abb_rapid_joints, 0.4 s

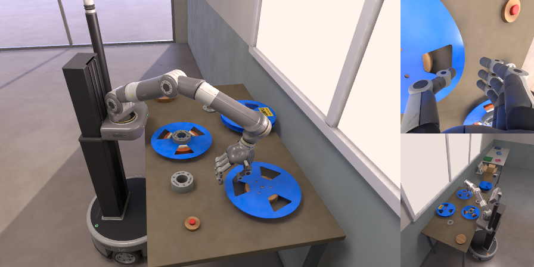R joints 29 57 -5 48 -43 110 106, 599 -393 100, -32 -4 -95, -94 -11 32, 50, tips 0 -37 176, 30 36 178, 0 36 178, -30 35 178. Torso joints 708. Base. Camera 483 -1235 937, -1 81 -59, 100 2 1
MoveAbsJ [29.5,56.7,-4.6,47.9,-43.4,109.8,106.4], vmax, fine, tool0;
g_MoveTo 49.7;
Set_thumb [0.0,-37.5,175.8];
Set_index [30.3,35.6,178.3];
Set_middle [0.0,35.5,177.8];
Set_ring [-30.3,35.3,178.2];
Set_torso [707.8];
Set_base [0.0,0.0,0.0];

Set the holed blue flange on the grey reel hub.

MoveAbsJ [29.5,60.8,-5.6,41.8,-43.8,113.9,107.1], vmax, fine, tool0;
g_MoveTo 50.0;
Set_thumb [0.0,-38.1,176.3];
Set_index [30.3,36.0,178.6];
Set_middle [0.0,35.6,177.7];
Set_ring [-30.3,35.8,178.5];
Set_base [0.1,0.0,0.0];
